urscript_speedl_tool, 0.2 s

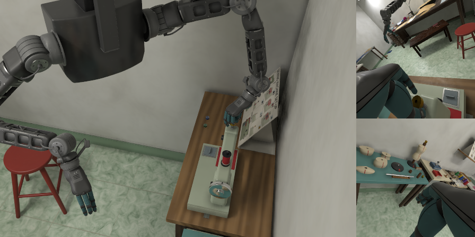R -315 1086 736, 0 100 0, 52 0 -86, 96, tips 15 -12 123, 21 106 124, 4 106 125, -13 107 122. L 260 1081 1139, 1 100 -3, 86 1 50, 21, tips 16 -22 124, 15 -72 125, 7 -44 71, -10 -41 63. Base. Camera 1355, 1 68 73, 100 -2 0

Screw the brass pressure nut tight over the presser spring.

speedl(in_tool([0.000, 0.000, 0.000, 0.00, 0.00, 0.00]), a=5) # right
rq_move(0) # right
set_thumb([0.000, 0.000, 0.000]) # right
set_index([0.000, 0.000, 0.000]) # right
set_middle([0.000, 0.000, 0.000]) # right
set_ring([0.000, 0.000, 0.000]) # right
speedl(in_tool([0.000, 0.000, 0.000, 0.00, 0.00, 0.00]), a=5) # left
rq_move(199) # left
set_thumb([0.000, 0.000, 0.000]) # left
set_index([0.000, 0.007, 0.002]) # left
set_middle([0.000, -0.004, 0.005]) # left
set_ring([0.000, 0.004, 0.006]) # left
set_base([0.000, 0.000, 0.00])
